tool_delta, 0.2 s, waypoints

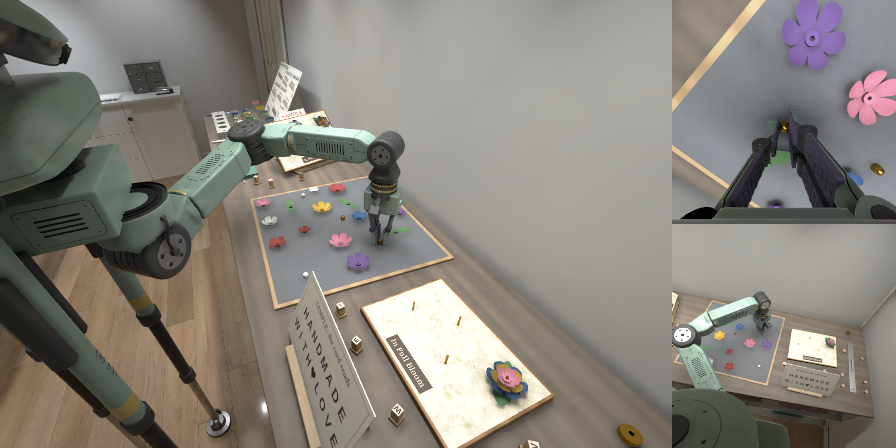R 100 516 650, 0 100 0, -92 0 40, 12. Base. Camera 1406, -2 58 81, 100 4 0

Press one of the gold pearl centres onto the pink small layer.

R500500500500500500488 B500500500
